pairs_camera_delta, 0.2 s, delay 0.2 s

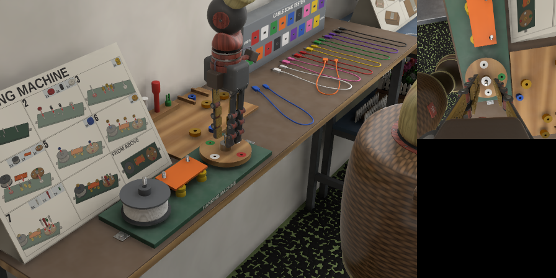R 39 -14 1385, 0 87 50, -73 -34 59, 35. Base. Camera 761, 0 -86 -51

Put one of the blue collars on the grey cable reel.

position x=-8 y=-52 z=+10 rotation rx=+0.2 ry=+1.4 rz=+0.8 | base forward=+0 left=+0 turn_left=+0.0
